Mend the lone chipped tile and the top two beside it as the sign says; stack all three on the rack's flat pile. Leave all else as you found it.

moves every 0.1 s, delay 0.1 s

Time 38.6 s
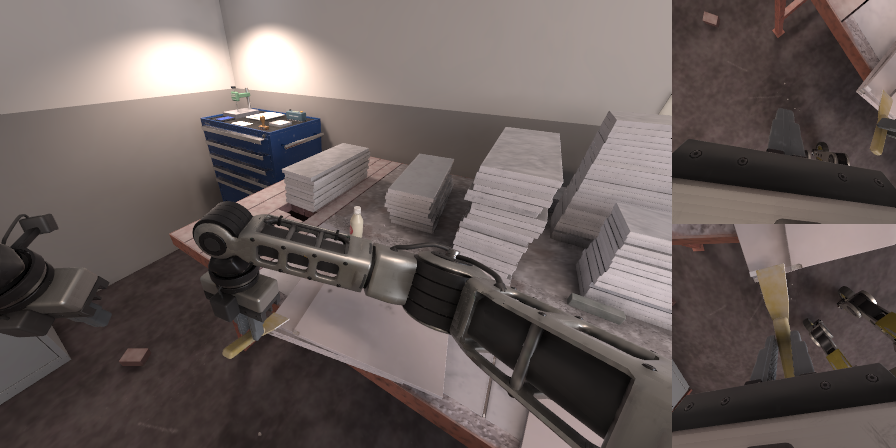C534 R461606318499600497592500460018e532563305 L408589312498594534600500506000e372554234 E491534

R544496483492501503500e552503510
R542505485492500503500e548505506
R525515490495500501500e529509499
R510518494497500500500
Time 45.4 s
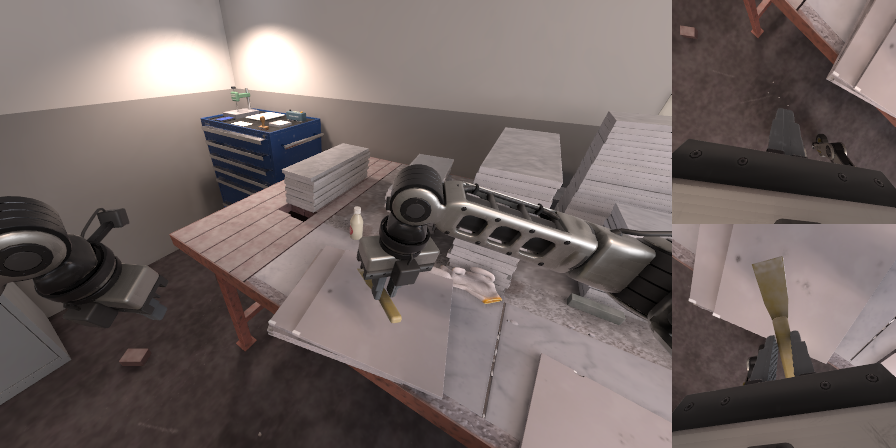C534 R523593330493599515597503525018e591555300 L428589315504594534599500489000e379561248 E491534

R552489507509486499500
R532493504506491499500 L500500500
R511498501
hold
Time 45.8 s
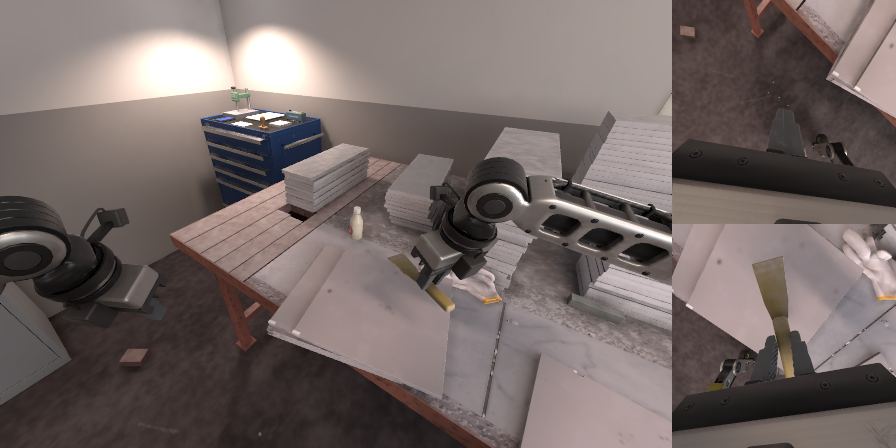C534 R541589332490596524592500540018e609549286 L428589315504594534599500489000e378561248 E491534

hold
B500500501
B505500509
B514500523
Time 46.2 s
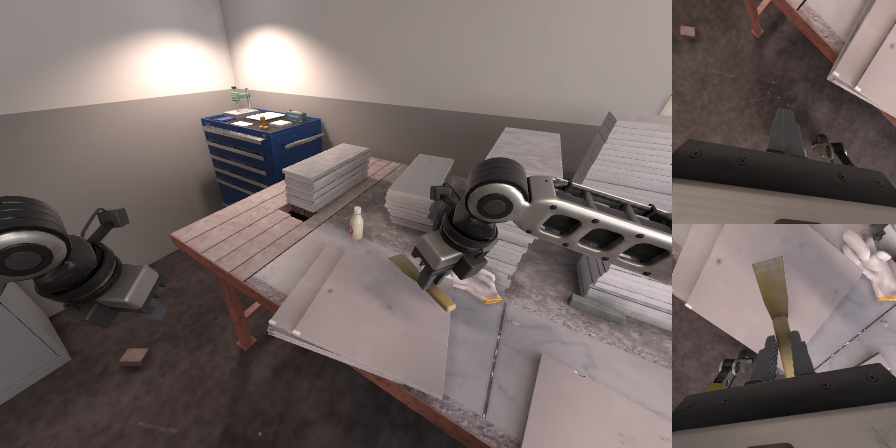C534 R541589332490597524592499540018e609549286 L428589315504594534599500489000e379561248 E491534

L499501501 B525501539
R498501502499499500500 B534502553
L498501500 B539502563
R499500501500500500500 B542502568
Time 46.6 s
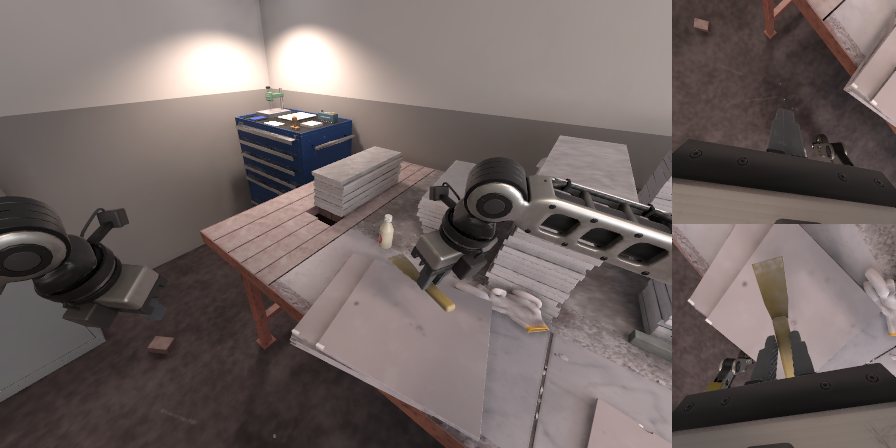C534 R540589332490597523591500541018e611549282 L428589315504594534599500489000e379561249 E491534

B542503569
B540503565
B535502557
B528501544
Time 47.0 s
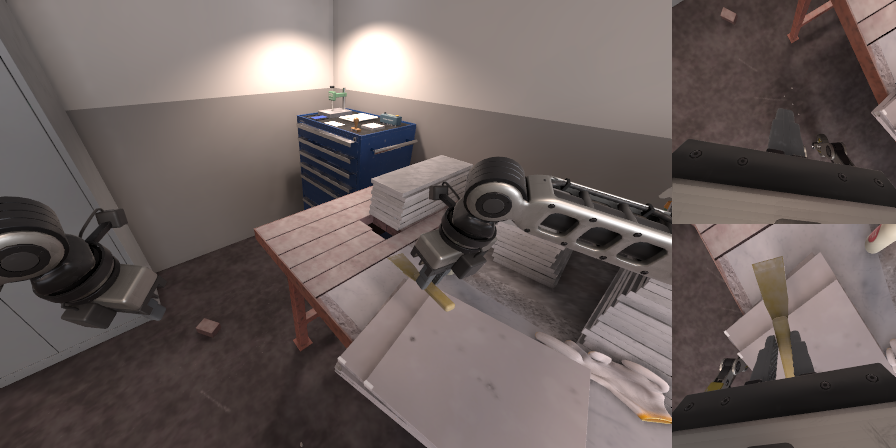C535 R541589332490597523591500541018e611549282 L428589315504594534599500489000e379561248 E491534

B518500529
L501499499 B507500512
R502499498 L502499500 B500500497
B498500485
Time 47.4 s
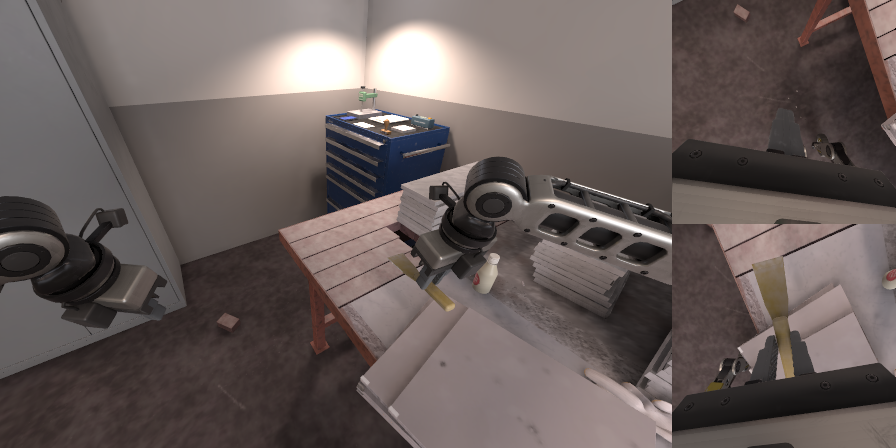C535 R541589332490597523591500541018e609549286 L428589315504594534599500489000e379561247 E491534

B499500474
B500500463
B499500453
R501500500 L501500500 B499500444
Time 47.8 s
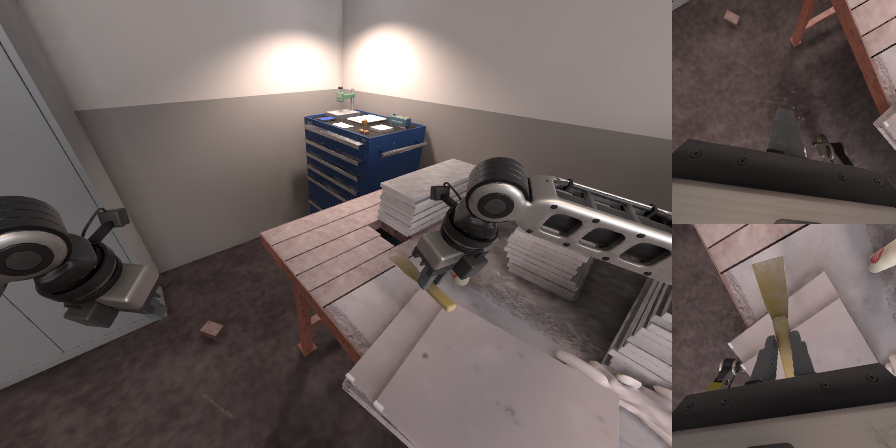C535 R541589332490597524591500541018e608549288 L428589315504594534599500489000e378562246 E491534

R501500499 B498500437
B498500430
R501500500500501500500 L501500500 B498501426
B498501422
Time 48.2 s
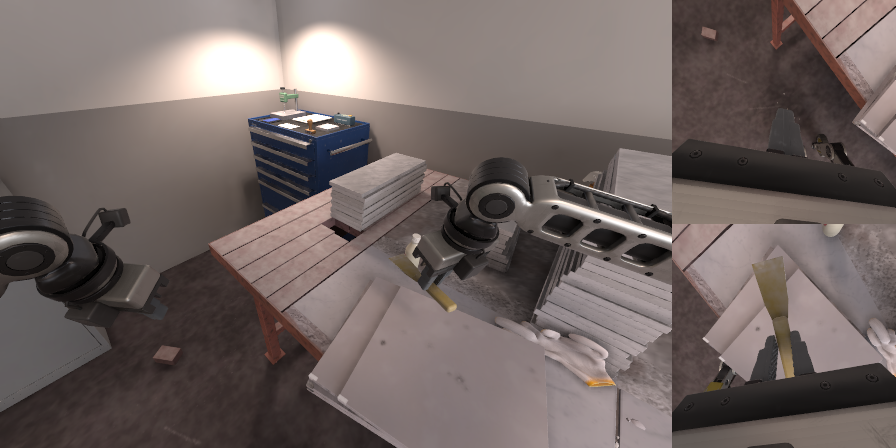C534 R541589332490597524591500540018e608549289 L428589315504594534599500489000e378562245 E491534

R500500500 B498500421
B498500421
B498500423
B498500426
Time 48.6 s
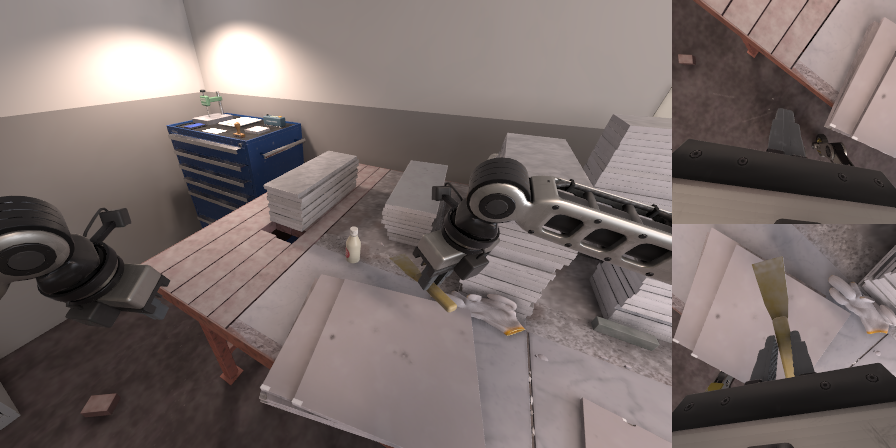C535 R541589332490597524592500540018e608549289 L429589315504594534599500489000e378562245 E491534

B498500431
B498500438
B498500446
R499500500 L499500500 B499500455
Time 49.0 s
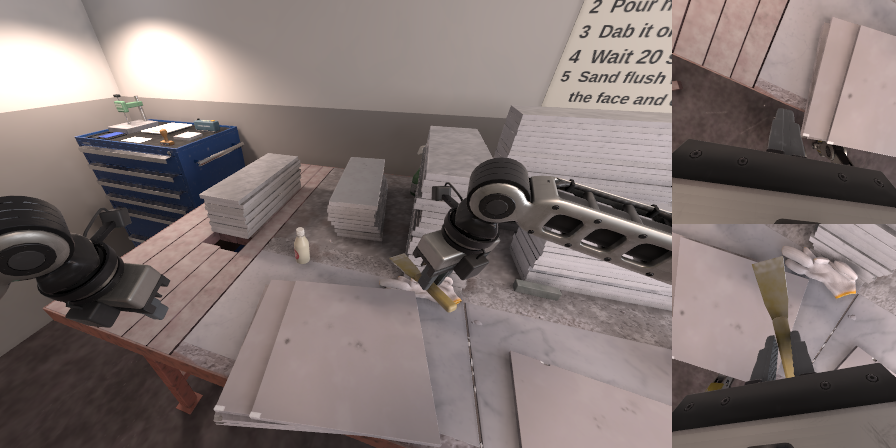C534 R541589332490597524592500540018e608549288 L429589315504594534599500489000e378562246 E491534

B499500465
L499500500 B500500476
R499499500 B500500487
R498499501500499500500 L499500499 B501500492
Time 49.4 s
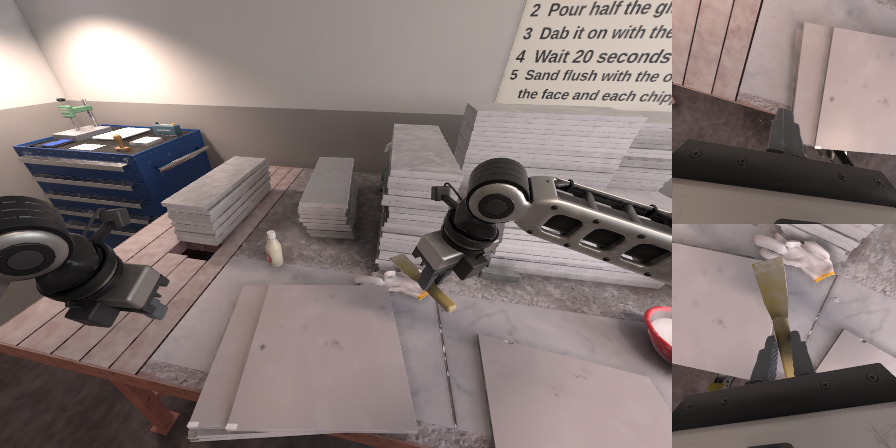C534 R541589332490597524592500540018e609549286 L428589315504594534599500489000e379562248 E491534

R499500501 B503500485
L500500500 B508500468
R502501500 L501500501 B512500451
B515499440
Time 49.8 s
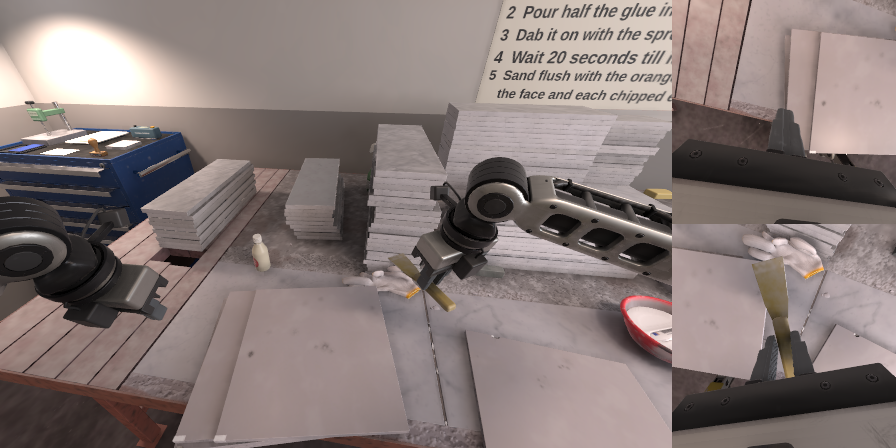C534 R541589332490597524591500541018e608549288 L428589315504594534599500489000e378562245 E491534

L501500501 B516499434
B515499434
B514499439
R500499499 B512499449
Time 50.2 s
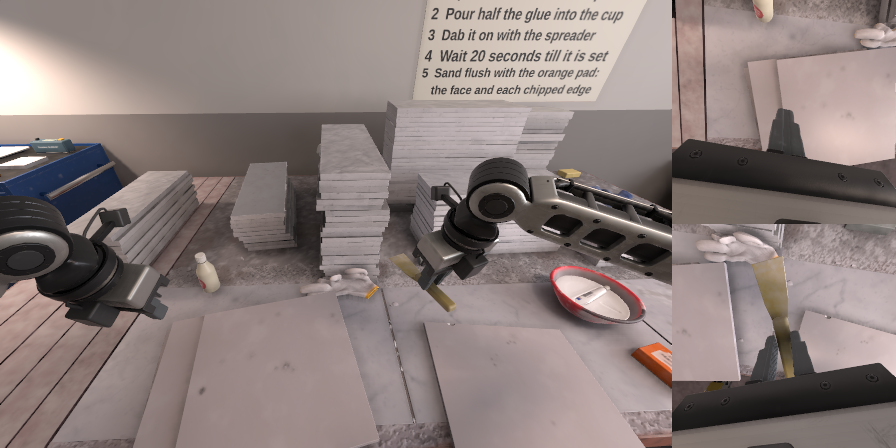C535 R541589332489597524591500541018e608549287 L429589315504594534599500489000e378562245 E491534

B509500462
B505500479
R499500500 L499500499
R498500500 L499500499
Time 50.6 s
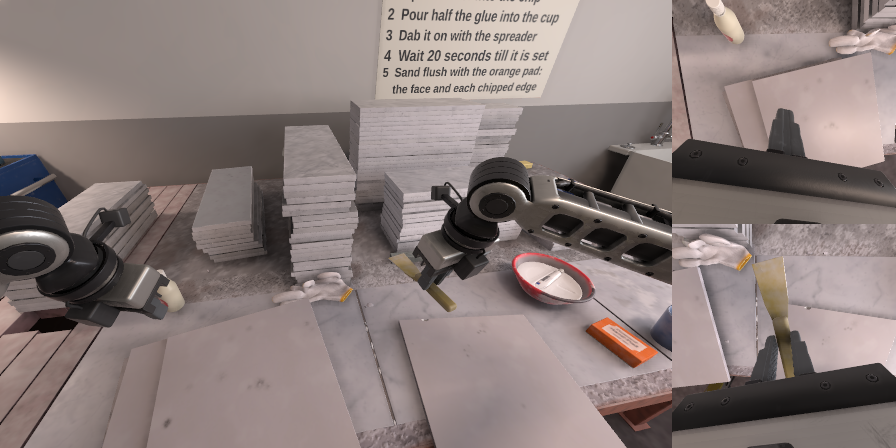C535 R541589332489597524591500541018e610549286 L429589315504594534599500489000e379562248 E491534

R499500500 L499500499
hold
hold
hold
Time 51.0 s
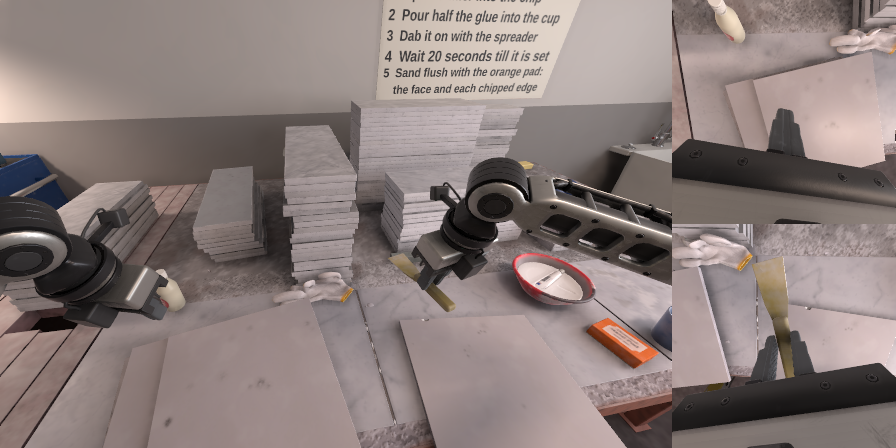C534 R541589332490597524591500541018e609549286 L428589315504594534599500489000e379562248 E491534

E498501
E485510
E466523
E455530
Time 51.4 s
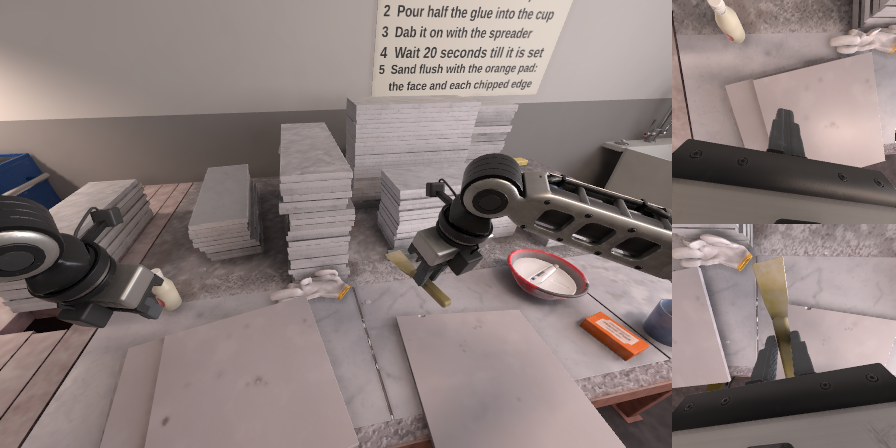C536 R538589333489597523590500543018e608549289 L426588313503594534600500492000e378561245 E489535

E462525
hold
hold
hold
